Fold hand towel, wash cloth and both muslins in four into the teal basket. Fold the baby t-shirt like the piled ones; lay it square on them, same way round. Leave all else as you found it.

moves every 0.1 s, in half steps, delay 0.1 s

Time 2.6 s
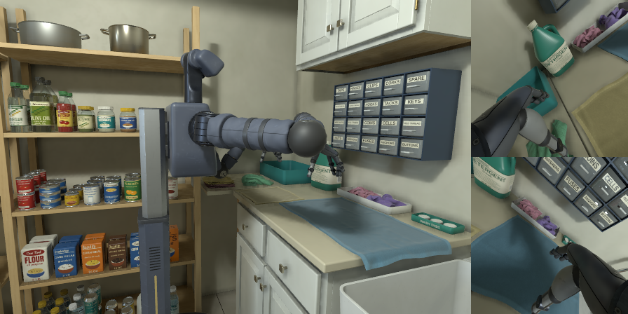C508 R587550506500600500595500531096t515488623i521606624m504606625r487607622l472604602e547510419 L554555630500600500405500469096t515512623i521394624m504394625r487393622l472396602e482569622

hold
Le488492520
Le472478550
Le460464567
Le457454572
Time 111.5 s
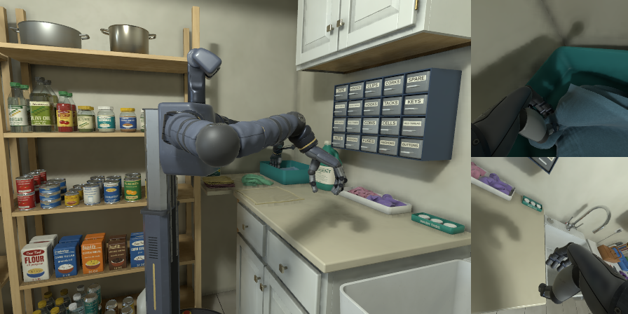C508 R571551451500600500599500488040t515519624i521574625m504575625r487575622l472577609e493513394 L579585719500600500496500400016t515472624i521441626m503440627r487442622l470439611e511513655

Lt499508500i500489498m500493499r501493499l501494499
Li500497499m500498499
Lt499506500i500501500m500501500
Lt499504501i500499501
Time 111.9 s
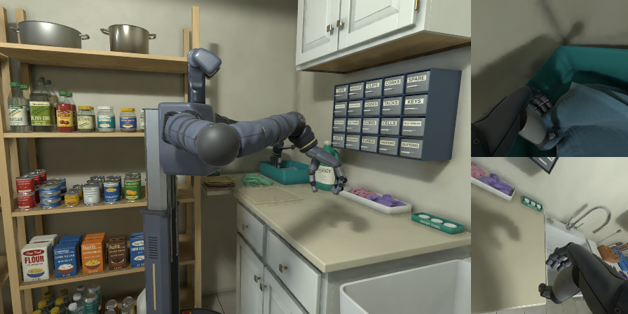C508 R571551451500600500599500488040t515519624i521574625m504575625r487575622l472577609e493513394 L579586720500600500496500400038t515479624i521425624m504426625r488427622l472426610e511514655

Lt500496500i500499500r500502500l500502500
Lt500489499i500502500m500501500
L500500498t501485497i500506499m500503499
Lt501489498i500505500r500501500l500502500
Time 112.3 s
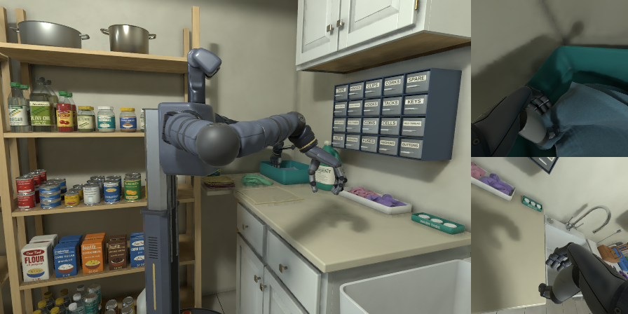C508 R571551451500600500599500488040t515519624i521574625m504575625r487575622l472577609e493513394 L579586719500600500496500400032t515474623i521426625m504427625r488429622l472427610e511514655

Lt500495500r500502500l500503500
Lt499501501i500500501m500501500r500503500
L498498500t499502501r500503500l500503500
Lm500502501r500503500
Lt499502501l500502500
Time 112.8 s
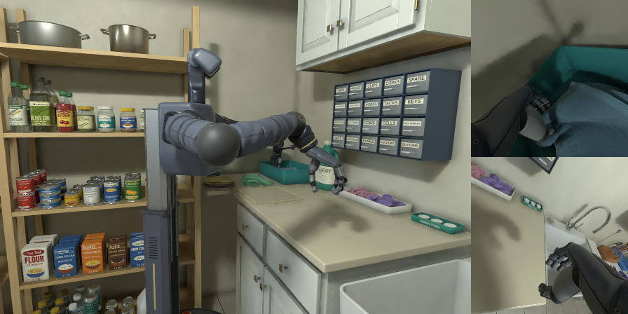C508 R571551451500600500599500488040t515519624i521574625m504575625r487575622l472577609e493513394 L579585719500600500496500400025t516469623i521428625m504429624r488432622l472430610e511513655

Lr500502500
Ll500502500
Lm500501500r500502500
L500492502
L499478504500504500500
L497464504500506502500i500501500
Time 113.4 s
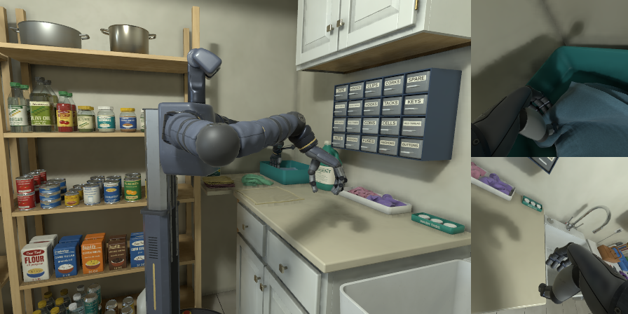C508 R571551451500600500599500488040t515519624i521574625m504575625r487575622l472577609e493513394 L579585720500600500496500400026t515471624i521428626m504431625r488435622l472433610e511513655

L499458504500506502500m500501500l500501499
L500458502500510500500
L502458498500516500500
L505458495500522500500t500506500m500497500r500493500l500493500
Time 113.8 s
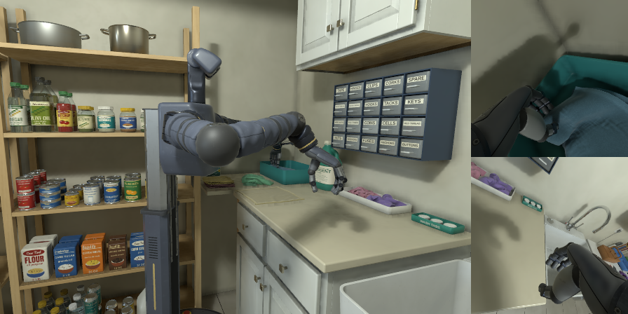C508 R571551451500600500599500488040t515519624i521574625m504575625r487575622l472577609e493513394 L579577720499600500491500400025t515471624i521429626m504432625r488435622l472434609e508511657

L509458493500524500500t500508500i500498500m500495500r500491500l500491500
L511460489500524500500
L514462484498522498500
L516464482498522498500
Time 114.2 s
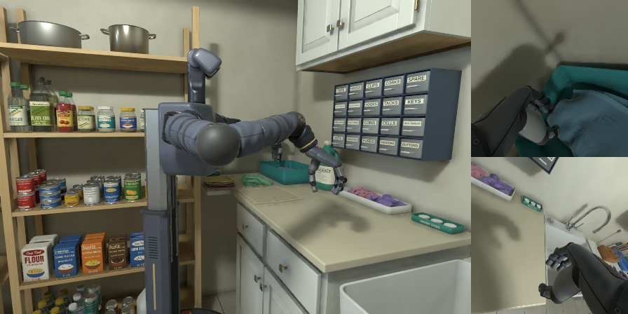C508 R571550451500600500599500488040t515519624i521574625m504575625r487575622l472577609e493513394 L581568719499600500474500403035t515478624i521428626m504428625r488427622l472426609e503509658

L518468482500520500500
L518472480500520500500
L518478480500518500500
L512484484500512500500
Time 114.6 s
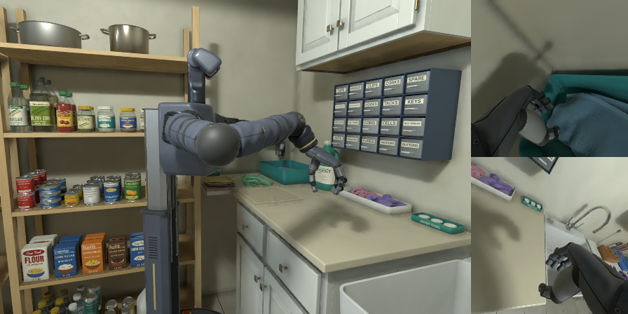C508 R571551451500600500599500488040t515519624i521574625m504575625r487575622l472577609e493513394 L585561715500600500459500409036t515479624i521427626m504427625r488427622l472425609e501508659

hold
hold
L500500500
hold
L503500490500498500500t500507500i500493500m500493500r500493500l500492500
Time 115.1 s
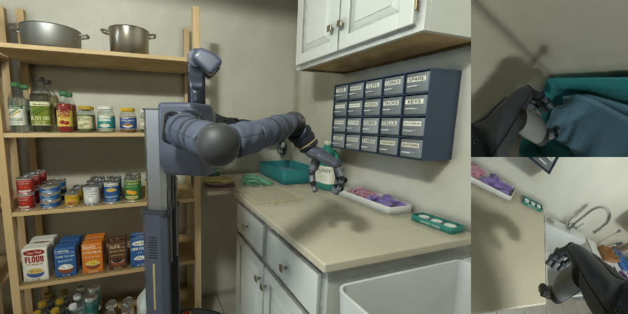C508 R571551451500600500599500488040t515519624i521574625m504575625r487575622l472577609e493513394 L586559713500600500454500411036t515479624i521427626m504427625r488427622l472425609e501507659

L507502473500490500500
L509504459500484500500
L512508450500482500500
L514512448500482500500
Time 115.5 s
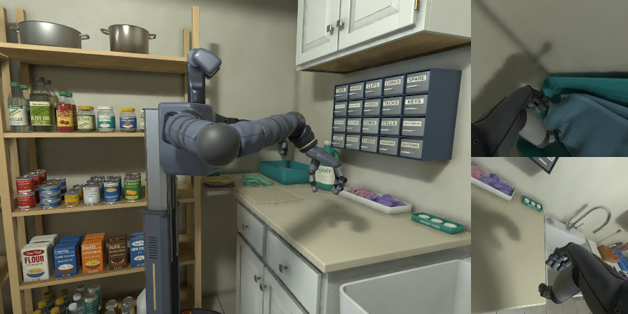C508 R571550451500600500599500488040t515519624i521574625m504575625r487575622l472577609e493513394 L587559708500600500460500408049t515485624i521421626m504421625r488420622l472418609e501507659

L514516448500480500500
L514520448500478500500
L514522448500476500500
L512524450500476500500
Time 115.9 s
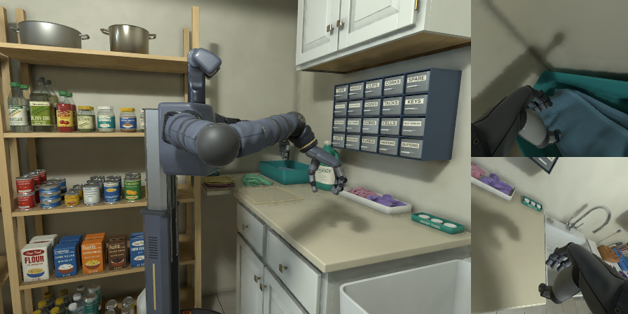C508 R571550451500600500599500488040t515519624i521574625m504575625r487575622l472577609e493513394 L590562697500600500475500403050t515486624i521421626m504420625r488420622l472417609e504508658

L512528452498476500500
L512532454498478500500
L513534456500482500500
L511538458500486500500
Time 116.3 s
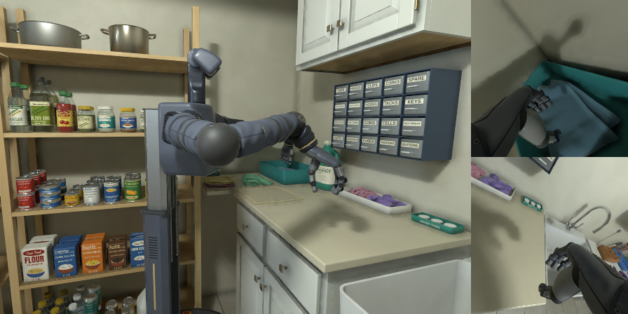C508 R571551451500600500599500488040t515519624i521574625m504575625r487575622l472577609e493513394 L593568686500600500492500400050t515486624i521421626m504420625r488420622l472417609e510510656

L510544465500486500500e529508486
L507548473500488502500e529504486
L506546483500492500500e523510487
L503544492500496500500e515514492
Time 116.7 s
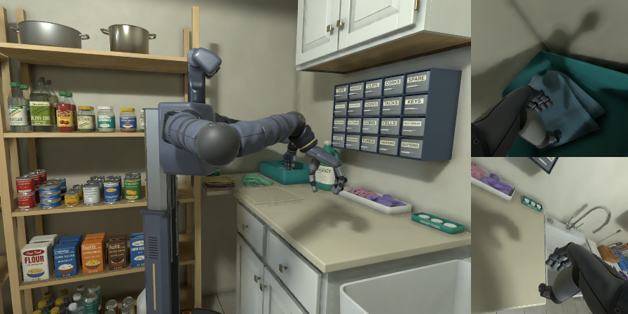C508 R571551451500600500599500488040t515519624i521574625m504575625r487575622l472577609e493513394 L595578679500600500503500400050t515486624i521421626m504420625r488420622l472417609e516512653

L500542498
L500530498
hold
L498504500
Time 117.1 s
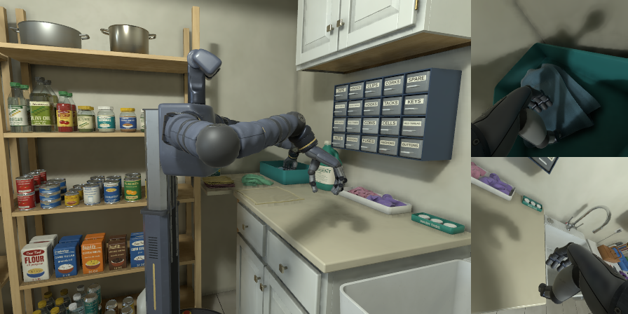C508 R571550451500600500599500488040t515519624i521574625m504575625r487575622l472577609e493513394 L596586677500600500504500400050t515486624i521420626m504420625r488420622l472417609e519515651

hold
hold
hold
L500504500
L500506500
